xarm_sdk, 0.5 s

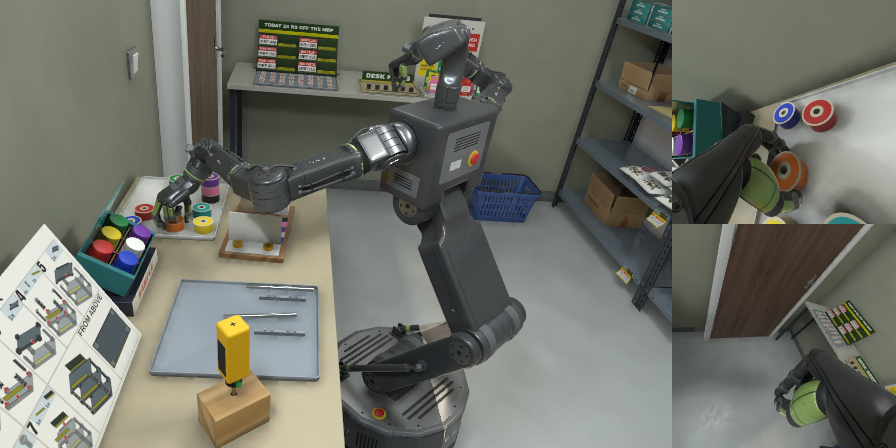R 449 -325 1121, -1 1 -100, 100 1 -1, 0, tips 14 38 123, 19 49 125, 7 44 69, -10 41 61, -21 40 55. L 436 595 876, 1 0 -100, -20 -98 0, 50, tips 15 -12 124, 24 -77 126, 6 -77 125, -10 -40 65, -21 -39 59. Base. Camera -750 1220 1652, 59 -64 -50, -70 -71 9
right.set_servo_cartesian([449.2, -324.6, 1121.1, -179.4, -0.3, 90.5])
right.set_gripper_position(0)
right.move_thumb(13.6, 37.9, 122.8)
right.move_index(18.5, 48.8, 124.9)
right.move_middle(6.5, 43.9, 68.6)
right.move_ring(-9.6, 41.4, 61.0)
right.move_little(-20.9, 39.7, 55.2)
left.set_servo_cartesian([436.0, 595.2, 875.6, 179.9, -0.5, -11.4])
left.set_gripper_position(447)
left.move_thumb(14.9, -12.0, 124.5)
left.move_index(23.6, -77.5, 125.5)
left.move_middle(5.9, -77.4, 125.1)
left.move_ring(-9.9, -40.4, 65.3)
left.move_little(-21.5, -39.0, 59.0)
base.move(0.0, 0.0, 0.0)

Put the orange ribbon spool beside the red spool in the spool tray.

right.set_servo_cartesian([449.1, -324.7, 1121.1, -179.3, -0.3, 90.5])
right.move_thumb(14.4, 40.3, 122.1)
right.move_index(17.9, 50.8, 124.9)
right.move_middle(6.5, 43.9, 68.5)
right.move_ring(-9.7, 40.9, 61.5)
right.move_little(-21.1, 39.6, 55.5)
left.set_servo_cartesian([457.8, 615.0, 910.3, 179.8, -0.3, -23.3])
left.set_gripper_position(299)
left.move_thumb(15.9, -27.7, 122.5)
left.move_index(23.6, -69.5, 124.2)
left.move_middle(5.9, -68.4, 123.1)
left.move_ring(-9.8, -40.4, 59.5)
left.move_little(-20.9, -39.8, 54.2)
